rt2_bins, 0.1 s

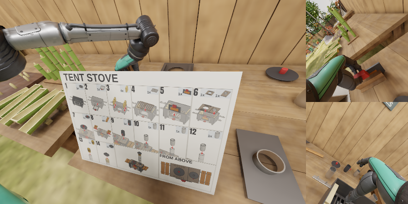R 479 -442 314, 46 1 -89, 89 0 46, 96, tips 16 -13 123, 24 106 124, 6 106 126, -10 40 66, -21 39 59. L 621 293 111, 0 8 -100, 1 -100 -8, 9, tips 16 -32 124, 29 -55 125, 7 -56 125, -10 -43 56, -22 -42 51. Base. Head 20 23. Camera 274 32 387, 61 32 -72, 31 -94 -15

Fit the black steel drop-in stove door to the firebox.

0 128 128 128 128 128 128 0 128 128 128 128 128 128 128 128 128 128 128 128 128 128 128 127 128 134 128 128 128 255 128 128 128 128 128 128 128 128 128 128 128 128 128 128 128 128 128 128 128 128
